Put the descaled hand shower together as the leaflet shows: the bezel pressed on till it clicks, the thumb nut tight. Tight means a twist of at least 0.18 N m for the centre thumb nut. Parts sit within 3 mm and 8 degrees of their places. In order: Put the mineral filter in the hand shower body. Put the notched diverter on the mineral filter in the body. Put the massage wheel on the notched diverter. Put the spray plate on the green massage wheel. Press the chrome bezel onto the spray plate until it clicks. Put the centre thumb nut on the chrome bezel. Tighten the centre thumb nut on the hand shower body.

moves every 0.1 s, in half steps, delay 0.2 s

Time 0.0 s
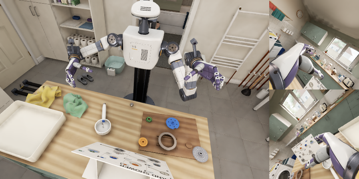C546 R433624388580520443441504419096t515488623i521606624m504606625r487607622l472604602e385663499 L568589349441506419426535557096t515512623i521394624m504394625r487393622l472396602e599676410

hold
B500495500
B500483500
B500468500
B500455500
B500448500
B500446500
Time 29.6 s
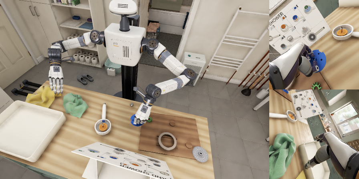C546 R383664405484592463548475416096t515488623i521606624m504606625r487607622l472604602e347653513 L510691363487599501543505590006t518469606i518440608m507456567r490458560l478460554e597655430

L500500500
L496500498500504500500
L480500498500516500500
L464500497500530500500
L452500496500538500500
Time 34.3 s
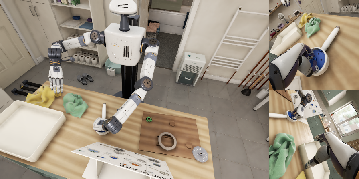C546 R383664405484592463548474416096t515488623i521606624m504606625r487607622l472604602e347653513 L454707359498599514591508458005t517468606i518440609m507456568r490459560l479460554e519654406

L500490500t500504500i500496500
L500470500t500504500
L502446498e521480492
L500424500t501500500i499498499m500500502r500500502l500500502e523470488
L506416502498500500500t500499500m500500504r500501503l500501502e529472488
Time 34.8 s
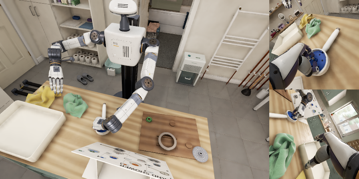C546 R383664405484592463548475416096t515488623i521606624m504606625r487607622l472604602e347653513 L454701359498599514591508458011t517472606i518436609m507456568r490459560l479460554e522653405

L531426510494502502500t500499500m500500505r500502503l500501503e561488487
L562446517490506505500r500501503
L590472527486510505500i500501500m500500502
L603492530485512507500m500500501r500500502l501500502
L609500531483512507500r500500502
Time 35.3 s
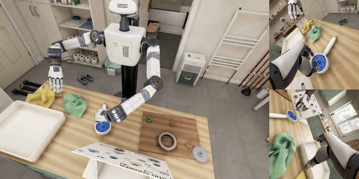C546 R383664405484592463548474416096t515488623i521606624m504606625r487607622l472604602e347653513 L465685362496600506589506454011t517471606i517434608m507456573r490460564l478461558e541651403

L609502531483512509500m500500501
L609502531483512509500e618512541
L611504531483512509500
L611504533485512509500
L609504531485512509500
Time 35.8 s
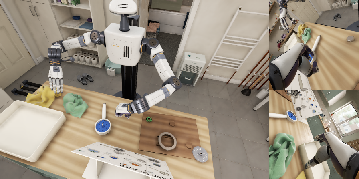C546 R383664405484592463548474416096t515488623i521606624m504606625r487607622l472604602e347653513 L493685369488599491583505445011t517471606i517435608m507456574r490460566l479461559e572657412

L609502531483512509500
L609502531483512509500
L607504530485512511500
L600504526487512511500e576468572
L580502522489508507500
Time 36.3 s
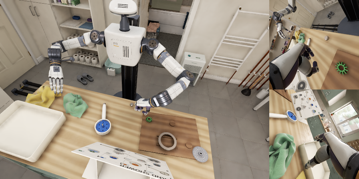C546 R383664405484592463548474416096t515488623i521606624m504606625r487607622l472604602e347653513 L521686377477595477576503436011t517471606i517435608m507456574r490460566l479461559e598655431

L555500516492506505500
L529502510
hold
L502502500500500500500
hold
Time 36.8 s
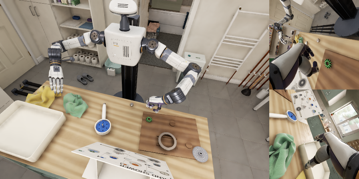C546 R383664405484592463548474416096t515488623i521606624m504606625r487607622l472604602e347653513 L533686380472592473573502432011t517471606i517435608m507456574r490460566l479461559e607649440

L500500500
Lt500501501i499499502
Lt501507509i498491511
Lt501521517i497476517
Lt501530516i499468513
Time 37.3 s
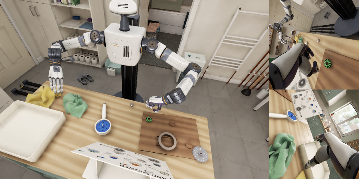C546 R383664405484592463548475416096t515488623i521606624m504606625r487607622l472604602e347653513 L533686380472592472573502432014t518473609i516432612m507456574r490460566l479461559e607649440

Lt499530507i501474504
Lt497521500i501484498
Lt497511498i500493498
hold
hold
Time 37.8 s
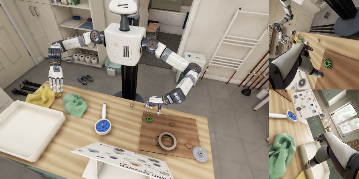C546 R383664405484592463548474416096t515488623i521606624m504606625r487607622l472604602e347653513 L533686380472592473573502432071t516511623i515395624m507456574r490460566l479461559e607649440

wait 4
L500512496t500485502i500516502
L500526494t500483502i500518502
L499540492t500485501i500515501
L499546490t500490500i500511500
L497550488500498500500t500491500i500504500
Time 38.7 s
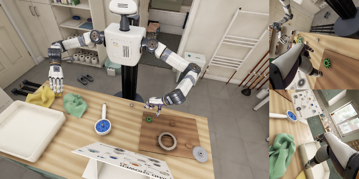C546 R383664405484592463548474416096t515488623i521606624m504606625r487607622l472604602e347653513 L533690379472592473573502432050t515498625i515410626m507456574r490460566l479461559e606651440

L497550488t500495500i500504500
L497544490t500496500i500502500
L498536496t500494499i500509499m500500499r500500499
L500528500t500499500i500501500m499500500r500499500
L502522500t500492499i501508499m500500499r500500499l500500499
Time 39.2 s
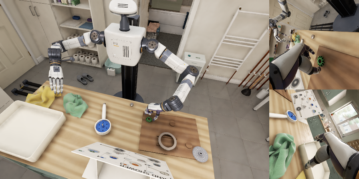C546 R383664405484592463548475416096t515488623i521606624m504606625r487607622l472604602e347653513 L533702377472592473574502432036t515488625i515418626m507456574r490460566l479461559e604656439

L500514500t500502500i500497500m500500501r500500501l500500501
L500508500l500500501
hold
Lt500503500
Lt500503500
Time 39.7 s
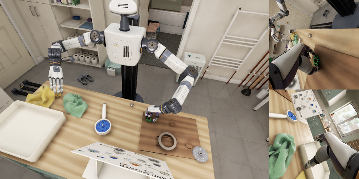C546 R383664405484592463548474416096t515488623i521606624m504606625r487607622l472604602e347653513 L533706377472592472574502432032t515485624i515420625m506456575r490460566l479461560e603657439

hold
Lt500503500
Lt500495500i500505500
L496500498
Li500505500
Lt500496500i500504500
Lt500496500i500504500
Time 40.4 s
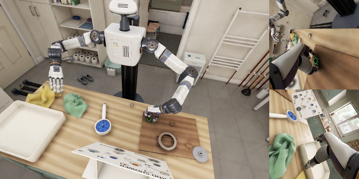C546 R383664405484592463548475416096t515488623i521606624m504606625r487607622l472604602e347653513 L532706377472592472574502432028t515483624i515424625m506456575r490460566l479461560e603657439

Li500499500
Li500503500m500500499r500500499l500500499
Lt501494499i501507499m500500497r500500497l501500497
hold
Lt501493499i501508499m500500497r500500497l501500497
Li500507499m500500497r500500497l501500497
Lm500500497r500500497
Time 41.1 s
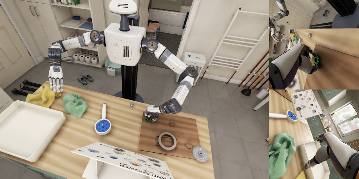C546 R383664405484592463548474416096t515488623i521606624m504606625r487607622l472604602e347653513 L532706377472592472574502432024t515480624i516427625m506456571r490460563l479461557e603657439

L500496500t500495500i500504500m500500497r500500497l500499498
L500488500t500496500i500503500m500500497r500499498
L500474500m500500499
L500460502i501504499r500499500
L500456502
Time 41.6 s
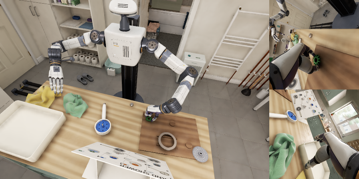C546 R383664405484592463548475416096t515488623i521606624m504606625r487607622l472604602e347653513 L532703377472592472574502432024t515480625i515427626m506456567r490460560l479460554e603657439

L502460500
L500472500
L500486500
hold
hold
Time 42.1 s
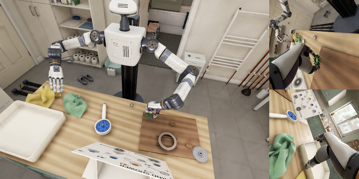C546 R383664405484592463548475416096t515488623i521606624m504606625r487607622l472604602e347653513 L532695377472592472574502432024t515481625i515427625m506456567r490459560l479460554e604654439

hold
L473496494500494500500e493500489
L445490488500488500500
L416482481500482500500
L402478478500478500500
L392478477500476500500
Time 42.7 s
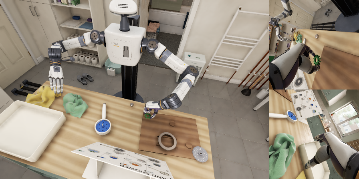C546 R383664405484592463548475416096t515488623i521606624m504606625r487607622l472604602e347653513 L525694375474592471577502437024t515481625i515427625m506456567r490459560l479460554e600656434

L390480477500476500500
L388482477498476500500
L390486477498476500500t500495499i500505499e434508451
L390490477498476500500t500493499i500506499e430504451
L390492475500476500500t501493499i501507499m500500499r500499499l500499499
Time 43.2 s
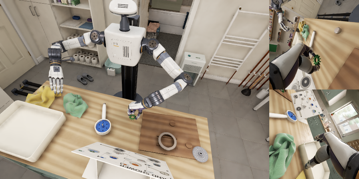C546 R383664405484592463548475416096t515488623i521606624m504606625r487607622l472604602e347653513 L497689369481592466589501454024t515481625i515427625m506456567r490459560l479460554e585660421

L388496475500476500500t501492499i501507499m500499498r500499498
L388500475498474500500l500499499
L392504477498476500500m500500498
L400506478498478500500m500500499l500500499
L426518484500484500500
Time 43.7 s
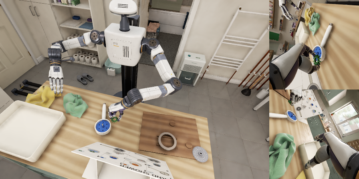C546 R383664405484592463548475416096t515488623i521606624m504606625r487607622l472604602e347653513 L469687363490592463597501475023t515480624i515428625m506455566r490458558l479459553e562661410

L455530490500490500500
L481526493
L496514498498498500500t500496499i500505499
Lm500500502r500500501l501500501
L502502500i500504500l501500502
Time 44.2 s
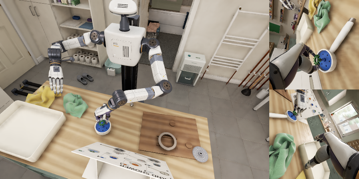C546 R383664405484592463548475416096t515488623i521606624m504606625r487607622l472604602e347653513 L455692359494592462599501485023t515479624i515428625m506455565r490458558l478459552e552663408

Lt500498500i500501500m500501502r500500502l500501502
Lt500498501i500501501m500501508r500501507l500502506
Lt500498501i500502501
Lt500497501i500502501
Lt500495500i500505500
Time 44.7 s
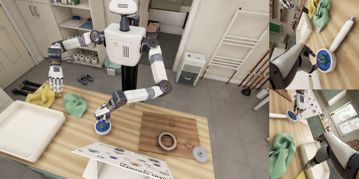C546 R383664405484592463548474416096t515488623i521606624m504606625r487607622l472604602e347653513 L455692359494592462599501485015t515475624i515432625m506457571r490459563l479461557e552663408

Lt500494500i500506500l500500501
Lt499495500i500506500
Lt500495500i501506500
Lt500495500i501506500
Lt500495500i501506500
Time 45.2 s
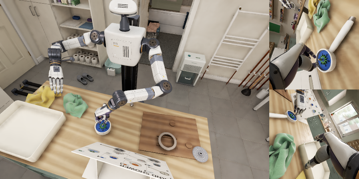C546 R383664405484592463548475416096t515488623i521606624m504606625r487607622l472604602e347653513 L455692359494592462599501485005t515468625i515439626m506457574r490459566l479461560e552663408

Lt500495500i501506500
Lt500505500i500499500
L500498500t500518499i499480499
L500496500t500521500i498474500
L500494500i499480499
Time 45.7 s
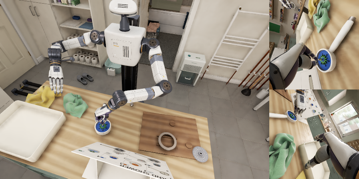C546 R383664405484592463548475416096t515488623i521606624m504606625r487607622l472604602e347653513 L455692359494592462599501485000t515465625i517445627m506457574r490459566l479461560e552663408

L502490500t500507500i500492499
L508476499500498500500i500500499
L522462496500494500500
L553468488500486502500
L583484479500480502500
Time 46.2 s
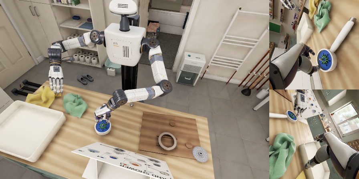C546 R383664405484592463548474416096t515488623i521606624m504606625r487607622l472604602e347653513 L456688359494592462599501486029t515484625i515423626m506457574r490459566l479461560e554661408

L600496474502476500500
L604500474502474500500e576490524
L604500474502472500500e576488528
L604500476500472500500
L604500476500474500500
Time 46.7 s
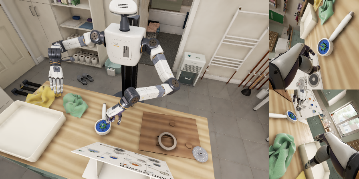C546 R383664405484592463548474416096t515488623i521606624m504606625r487607622l472604602e347653513 L479685353501592462600501506029t515484624i515423626m506457574r490459566l479461560e572659413

L604502474500474500500
L606502471502474502500
L606502471502472502500
L606500473500472500500
L604500474500474500500
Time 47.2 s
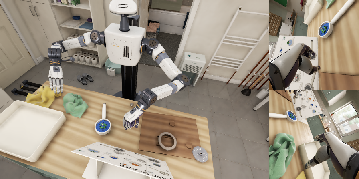C546 R383664405484592463548474416096t515488623i521606624m504606625r487607622l472604602e347653513 L507685347509593464596503529029t515484624i515423626m506457574r490459566l479461560e588657422

L604500474500474500500
L606502473500474500500
L604502474500474500500e536476529
L604500474500472500500
L606500473500472500500
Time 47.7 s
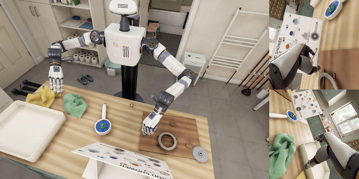C546 R383664405484592463548474416096t515488623i521606624m504606625r487607622l472604602e347653513 L534686340517593467586503551029t515484624i515423626m506457574r490459566l479461560e598652430

L606502473500472500500
L606500471500474500500
L604500474500474500500
L606502473500474500500
L604502474500474500500
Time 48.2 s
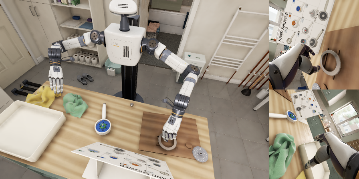C546 R383664405484592463548474416096t515488623i521606624m504606625r487607622l472604602e347653513 L562686333524593472571503570029t515484624i515423626m506457574r490459566l479461560e604649436

L604500474498472500500
L604500474498472500500
L602500474500474500500
L596500474500476500500
L577500480500480500500
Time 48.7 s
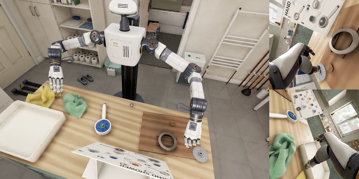C546 R383664405484592463548474416096t515488623i521606624m504606625r487607622l472604602e347653513 L589686326529593478552504585029t515484624i515423626m506457574r490459566l479461560e604648436

L555500486498486500500
L529500492498492498500
hold
hold
L500500500500500500500
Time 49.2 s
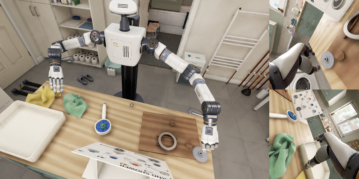C546 R383664405484592463548475416096t515488623i521606624m504606625r487607622l472604602e347653513 L604686322531593482540504591029t515484624i515423626m506457574r490459566l479461560e602648434

hold
L500500500
Lt500501500i500498500
Lt500507501i500491501
Lt500517501i500481501
Lt500523499i500478499
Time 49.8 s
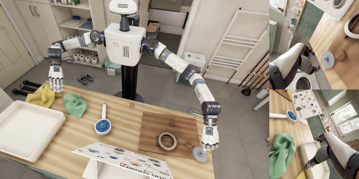C546 R383664405484592463548474416096t515488623i521606624m504606625r487607622l472604602e347653513 L604686322531593482540504591031t515484625i515422626m506457574r490459566l479461560e602648434

Lt500521498i500482497
hold
Lt500506499
hold
hold
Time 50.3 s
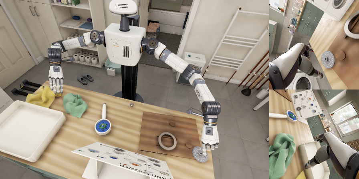C546 R383664405484592463548475416096t515488623i521606624m504606625r487607622l472604602e347653513 L604686322531593482540504591070t515511623i515397624m506457574r490459566l479461560e602648434

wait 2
L500502500t500497501i500501501
L500510498t500484501i500512501
L502522494t500484500
L503534490t500488498i500513495
L503542490t500492492i500511487
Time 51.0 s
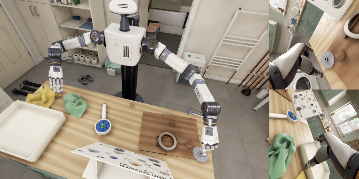C546 R383664405484592463548474416096t515488623i521606624m504606625r487607622l472604602e347653513 L604688322531593482540504591053t515499624i515407626m506457574r490459566l479461560e602649433

L503550488t501489485i501512483e487512489
L503552488t500490486i501510488
L503550488t501489490i501510495
L503546490t500495496i501503498
L502538494t501487496i502510497m500500498r500500498l500499498
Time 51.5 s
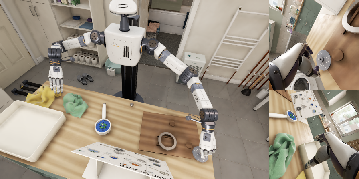C546 R383664405484592463548475416096t515488623i521606624m504606625r487607622l472604602e347653513 L605700319531593482540504591027t516483608i516426608m506457574r490459566l479461560e598652430

L500530496t500498499i500503499m499500500r500501500l501500500
L500524498t501493498i501508498m500500498r500500498l501500498
L500520500t500504501i500499501m500500501r500500501l500500501
L502514500t500502501i499497502
L500508500i499495502
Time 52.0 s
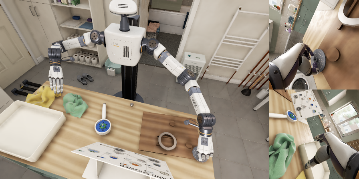C546 R383664405484592463548475416096t515488623i521606624m504606625r487607622l472604602e347653513 L606708318531593482540504591014t517474605i518434606m506457573r490460564l479461558e595656429

hold
hold
hold
L500500500t501495500i501505500
hold
Li501505500
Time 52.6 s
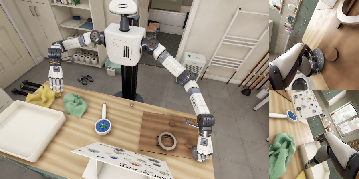C546 R383664405484592463548474416096t515488623i521606624m504606625r487607622l472604602e347653513 L606709318531593482540504591018t517476606i517430608m506457574r490460566l478461560e595656428

L500502500i500505500
Lt500499500i500505500
Lt500498500i500505500
Lt500497500i500501500
Lt500500499i500501499
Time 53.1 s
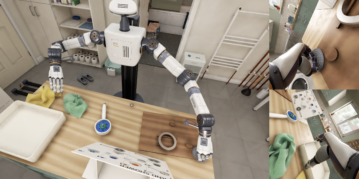C546 R383664405484592463548474416096t515488623i521606624m504606625r487607622l472604602e347653513 L605709318531593482540504591010t517471606i518437608m506457574r490460566l478461560e595656428

Lt501498499i501504498m500500498r500500499l501500498
Lm500500497r500500497
Lt500499500i500503499m500500497l501500497
L500500500i500503499m500500497r500500497
L500492500m500500497l500500498
L500482500r499499498l500499498
L500464498
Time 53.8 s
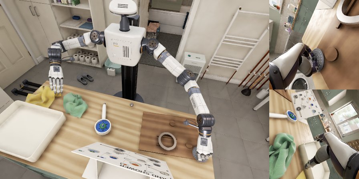C546 R383664405484592463548475416096t515488623i521606624m504606625r487607622l472604602e347653513 L605709318531593482540504591009t517471606i518438608m506456569r491460562l479461556e595656429

L500454500
L500454500
L500464500
L500478498
hold
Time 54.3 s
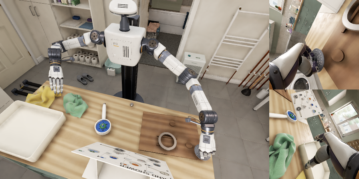C546 R383664405484592463548474416096t515488623i521606624m504606625r487607622l472604602e347653513 L605699318531593482540504591009t517471606i518438608m506457568r490459561l479460555e597652429

hold
hold
L477498508500506500500
L449494514500512500500
L422492522500516500500
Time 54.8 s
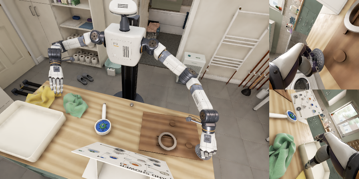C546 R383664405484592463548475416096t515488623i521606624m504606625r487607622l472604602e347653513 L604698318531593481542504591009t517471606i518438608m506457568r490459561l479460555e598652430

L406490528502520500500
L398488528502522500500e513492515
L394488529500524500500
L396488528500524500500
L394490529502524500500t500498499r500500499
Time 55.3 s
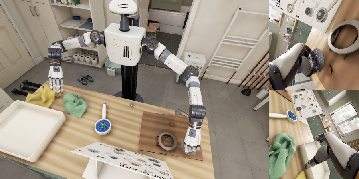C546 R383664405484592463548474416096t515488623i521606624m504606625r487607622l472604602e347653513 L580695324528593476557504582009t517471606i518438608m506457568r490459561l479460555e602651434

L394490529502522500500t500497499i500504499m500499499l500500499
L394490529500522502500m500499498
L396490528500524502500t500498499i500503499m500500499
L396490528502524500500
L394490529502524500500m500500501l501500500
